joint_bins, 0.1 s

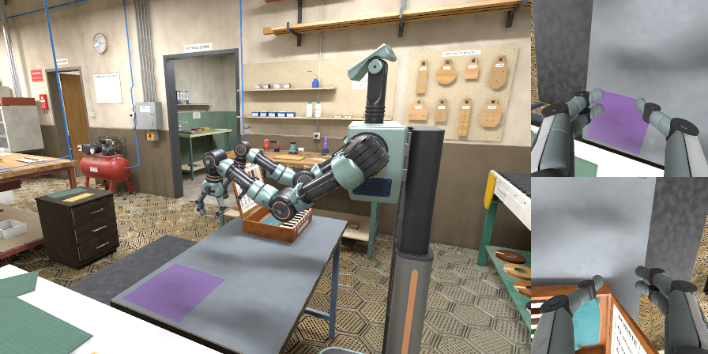R joints 47 -14 74 -6 -109 6, 654 -105 1033, 21 10 -97, 98 0 21, 44, tips 0 -31 146, 12 30 147, -12 30 147. L joints 47 -14 74 -6 -109 6, 654 111 1032, 21 -11 -97, -98 0 -21, 43, tips 0 31 146, 12 -30 147, -12 -30 147. Torso joints 766. Base. Camera 83 1097 1458, 31 -92 -24, -95 -32 0

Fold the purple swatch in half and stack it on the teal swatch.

128 128 128 128 128 128 89 128 128 128 128 128 128 128 128 128 128 128 128 128 128 128 89 128 128 128 128 128 128 128 128 128 128 134 152 131
